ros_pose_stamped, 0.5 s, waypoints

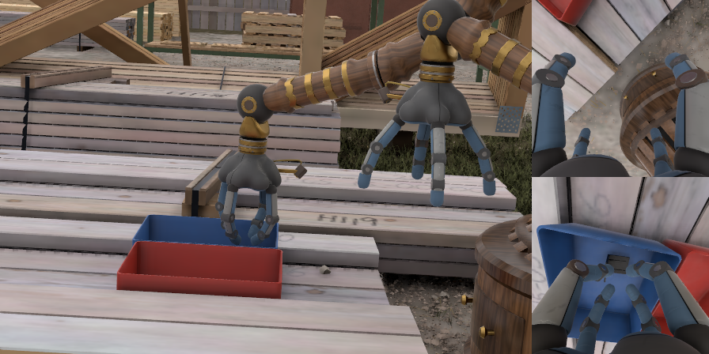R 732 -286 198, 4 0 -100, 55 84 2, 39, tips 0 -30 179, 28 0 179, 0 28 179, -28 0 179. L 406 12 393, 0 0 -100, 0 -100 0, 195, tips 0 110 179, 110 0 179, 0 -110 179, -110 0 179. Camera 670 1546 702, 1 -98 -20, -100 -2 5
right_pose: {position: {x: 0.7322, y: -0.2856, z: 0.1982}, orientation: {x: 0.286, y: 0.958, z: 0.005, w: 0.018}}
right_gripper: {position: 0.0385}
right_thumb: {thumb_x: 0.0000, thumb_y: -0.0300, thumb_z: 0.1790}
right_index: {index_x: 0.0279, index_y: -0.0005, index_z: 0.1787}
right_middle: {middle_x: 0.0002, middle_y: 0.0282, middle_z: 0.1786}
right_ring: {ring_x: -0.0284, ring_y: -0.0002, ring_z: 0.1790}
left_pose: {position: {x: 0.4062, y: 0.0119, z: 0.3929}, orientation: {x: -1.000, y: 0.000, z: 0.001, w: 0.001}}
left_gripper: {position: 0.1954}
left_thumb: {thumb_x: 0.0000, thumb_y: 0.1098, thumb_z: 0.1788}
left_index: {index_x: 0.1098, index_y: 0.0000, index_z: 0.1788}
left_middle: {middle_x: 0.0000, middle_y: -0.1098, middle_z: 0.1788}
left_ring: {ring_x: -0.1098, ring_y: 0.0000, ring_z: 0.1788}

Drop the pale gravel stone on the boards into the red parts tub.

right_pose: {position: {x: 0.6437, y: -0.3279, z: 0.2216}, orientation: {x: 0.346, y: 0.938, z: 0.000, w: 0.007}}
right_gripper: {position: 0.0599}
right_thumb: {thumb_x: 0.0000, thumb_y: -0.0393, thumb_z: 0.1787}
right_index: {index_x: 0.0390, index_y: -0.0005, index_z: 0.1786}
right_middle: {middle_x: 0.0002, middle_y: 0.0398, middle_z: 0.1786}
right_ring: {ring_x: -0.0391, ring_y: -0.0002, ring_z: 0.1787}
left_pose: {position: {x: 0.4061, y: 0.0120, z: 0.3930}, orientation: {x: -1.000, y: 0.000, z: 0.000, w: 0.000}}
